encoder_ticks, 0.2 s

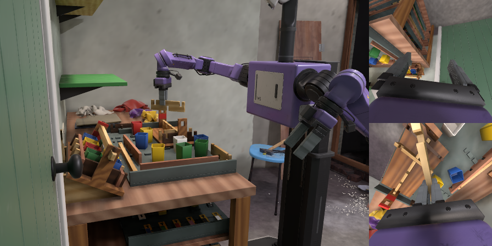R joints 112 69 77 103 -41 -117 114, 488 -342 218, 1 0 -100, 65 76 1, 11. L joints 145 138 67 134 -52 -120 20, 340 446 210, 52 -24 -82, 42 91 0, 94. Torso joints 730. Base. Camera 920 1124 470, -34 -91 -23, -94 35 1
3327,2830,2920,3224,1577,719,3345,11,3699,3616,2812,3576,1455,687,2279,94,730,0,0,2048

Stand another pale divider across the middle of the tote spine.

3309,2879,2925,3244,1559,715,3189,6,3699,3616,2811,3576,1454,687,2279,94,730,0,0,2048
